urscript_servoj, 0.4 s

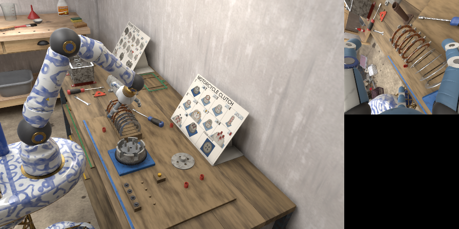R joints -1 20 -3 115 54 58 51, 477 158 187, 4 67 -74, 5 -74 -67, 142, tips 0 -94 139, 81 47 140, -81 47 140. Torso joints 534. Base. Camera -36 -923 919, 51 66 -56, 82 -57 7
servoj([-0.0226, 0.3562, -0.0556, 2.0036, 0.9440, 1.0080, 0.8844])
rq_move(0)
set_thumb([0.000, -0.094, 0.139])
set_index([0.081, 0.047, 0.140])
set_middle([-0.081, 0.047, 0.140])
set_torso([0.534])
set_base([0.000, 0.000, 0.0000])

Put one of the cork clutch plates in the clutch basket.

servoj([-0.0145, 0.4046, -0.0439, 2.0000, 1.0557, 0.9850, 0.9272])
set_index([0.081, 0.047, 0.139])
set_middle([-0.081, 0.047, 0.139])
